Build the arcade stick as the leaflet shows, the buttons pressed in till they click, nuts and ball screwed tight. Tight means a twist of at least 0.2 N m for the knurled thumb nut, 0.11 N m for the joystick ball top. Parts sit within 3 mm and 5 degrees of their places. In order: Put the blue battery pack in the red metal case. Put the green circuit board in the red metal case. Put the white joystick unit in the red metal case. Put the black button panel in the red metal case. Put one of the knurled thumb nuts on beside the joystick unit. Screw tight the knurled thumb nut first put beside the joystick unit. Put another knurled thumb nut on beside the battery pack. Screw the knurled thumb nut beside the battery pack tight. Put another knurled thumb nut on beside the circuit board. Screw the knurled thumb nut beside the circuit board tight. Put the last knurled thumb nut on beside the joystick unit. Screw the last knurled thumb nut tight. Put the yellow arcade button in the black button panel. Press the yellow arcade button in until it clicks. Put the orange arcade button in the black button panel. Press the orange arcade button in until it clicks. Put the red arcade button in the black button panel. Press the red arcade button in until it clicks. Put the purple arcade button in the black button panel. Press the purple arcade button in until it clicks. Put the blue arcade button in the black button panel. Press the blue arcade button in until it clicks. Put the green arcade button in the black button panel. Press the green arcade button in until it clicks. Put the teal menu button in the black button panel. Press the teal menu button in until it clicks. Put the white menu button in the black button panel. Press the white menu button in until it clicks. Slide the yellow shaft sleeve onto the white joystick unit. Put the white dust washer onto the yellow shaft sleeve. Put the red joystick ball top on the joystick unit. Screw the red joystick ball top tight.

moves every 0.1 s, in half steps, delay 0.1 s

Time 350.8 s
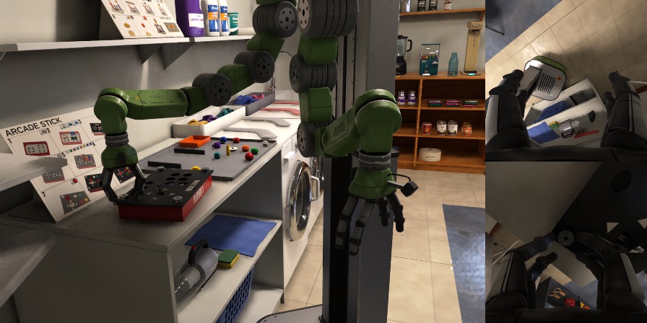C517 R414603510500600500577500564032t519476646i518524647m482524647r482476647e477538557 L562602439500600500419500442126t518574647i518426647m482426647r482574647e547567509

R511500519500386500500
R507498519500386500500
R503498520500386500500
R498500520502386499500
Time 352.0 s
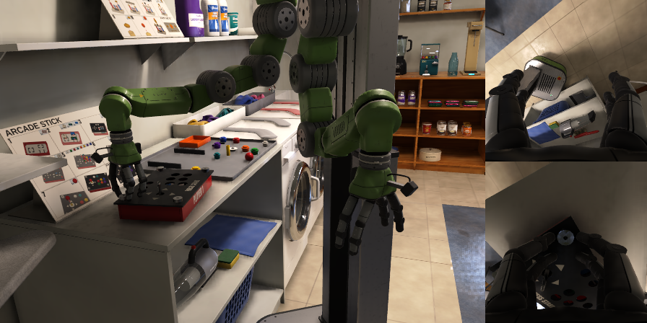C517 R414603517500600500426500567032t519476646i518524647m482524647r482476647e478536561 L562602439500600500419500442126t518574647i518426647m482426647r482574647e547567509

R503500501500504500500t500503500i500497500m500497500r500503500
R504500501500506500500t500508500i500491500m500491500r500508500
R504498501501516502500t500507500i500494500m500494500r500506500
R506498498501532502500t500506498i500491497m500491497r500509497
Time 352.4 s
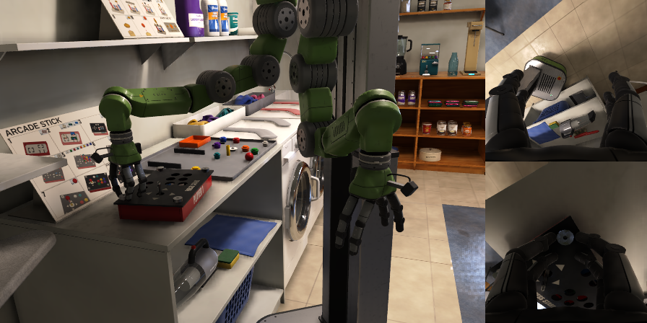C517 R415603517500600501429500570023t519481647i518519647m482519647r482481647e478536561 L561602439500600500419500442126t518574647i518426647m482426647r482574647e547567509

R506498494498566501500t500512495i500482492m500483493r500517493
R507498489498598501500t500519491i500472486m500475487r500524488
R506498485500612500500m500481490
R503498484500614500500t500521491i500472487m500485492r500515493
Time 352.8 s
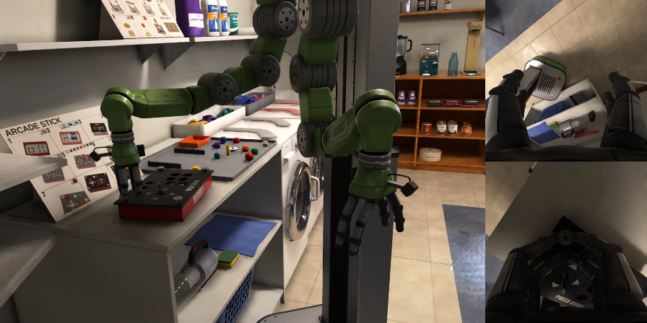C517 R416603515500600500477500597019t518482646i518517646m482505641r482494641e479538559 L562602439500600500419500442126t518574647i518426647m482426647r482574647e547567509

R499498484501614502500m500485493
R495498487499616503500
R492496488498614501500
R489498491500616500500
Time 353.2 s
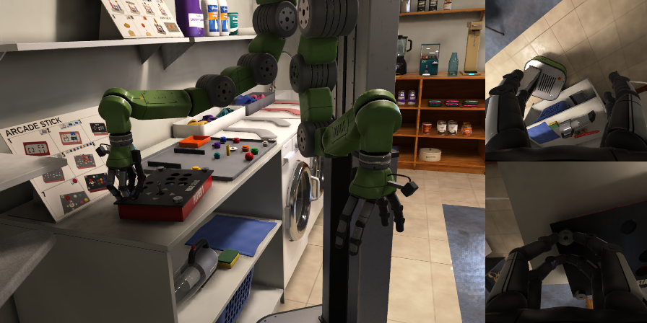C517 R415603511500600500559500581019t518483646i518517646m482505642r482494642e477539557 L562602439500600500419500442126t518574647i518426647m482426647r482574647e547567509

R485498494500616500500
R484498497501614502500e485484493 Le500502500
R484498501501614502500
R483496506499614503500
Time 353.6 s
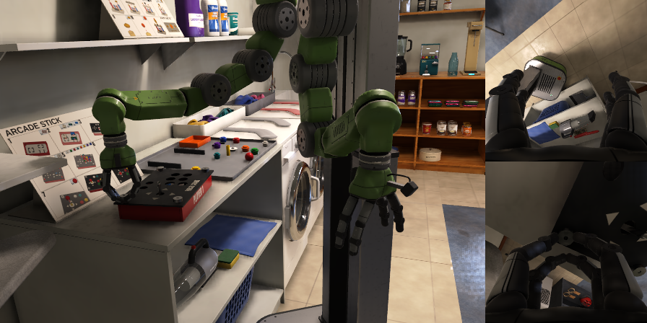C517 R412603509500600501600500508019t518483646i518517646m482505642r482494642e473536555 L561602439500600500419500442126t518574647i518426647m482426647r482574647e547567509

R484496510498614501500
R486498513500614500500
R489498517500616500500
R491498518501614502500
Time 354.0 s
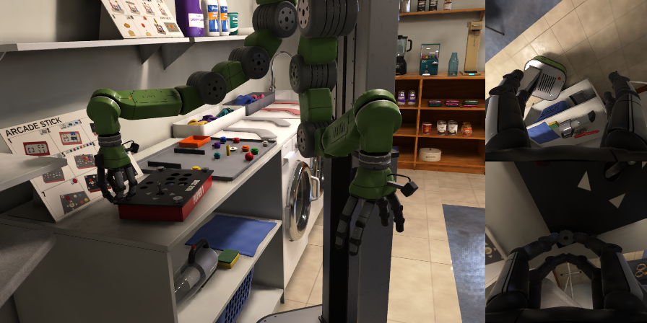C517 R408603510500600500571500430019t518483646i518517646m482505642r482494642e471536555 L561602439500600500419500442126t518574647i518426647m482426647r482574647e547567509

R496498520501614502500
R499498522500616500500
R503498522498616501500
R507498521500614500500
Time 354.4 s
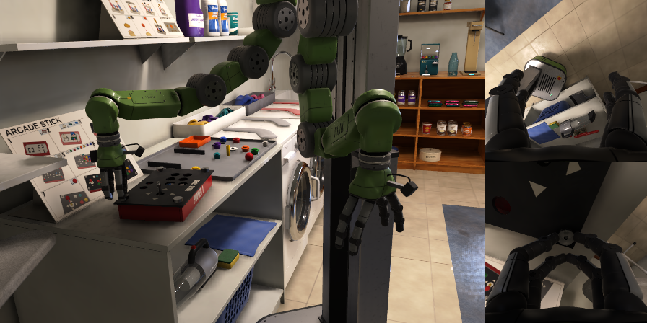C517 R407603514500600500492500400019t518483646i518517646m482505642r482494642e472539558 L561602439500600500419500442126t518574647i518426647m482426647r482574647e547567509

R511498519500614500500
R512498517500614500500
R515498514500614500500
R518498511500610500500
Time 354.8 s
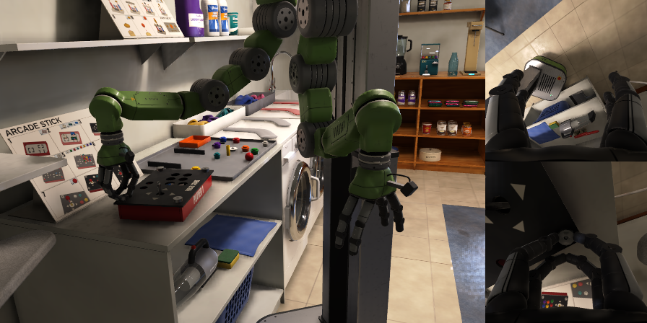C517 R409603517500600500420500441019t518483646i518517646m482505642r482494642e474543560 L561602439500600500419500442126t518574647i518426647m482426647r482574647e547567509

R515498507500590500500
R512498504500566500500
R508498504500536500500
R503498503500512500500
